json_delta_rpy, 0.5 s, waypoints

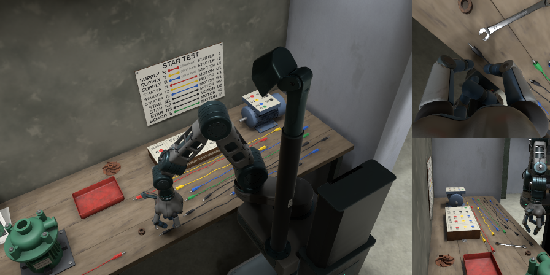R 278 409 839, 0 -1 -100, 0 -100 1, 0, tips 0 -35 157, 20 0 157, 0 -23 98, -20 0 157. Base. Camera -532 624 2006, 67 -32 -67, -49 -87 -7

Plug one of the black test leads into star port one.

{"arm": {"position": {"x": -15.0, "y": 11.6, "z": -7.2}, "rotation": {"roll": 0.3, "pitch": 0.1, "yaw": 0.2}, "thumb": {"thumb_x": 0.0, "thumb_y": 0.0, "thumb_z": -0.2}, "index": {"index_x": 0.7, "index_y": 0.0, "index_z": 0.3}, "middle": {"middle_x": 0.0, "middle_y": 0.0, "middle_z": 0.5}, "ring": {"ring_x": -0.7, "ring_y": 0.0, "ring_z": 0.3}}}
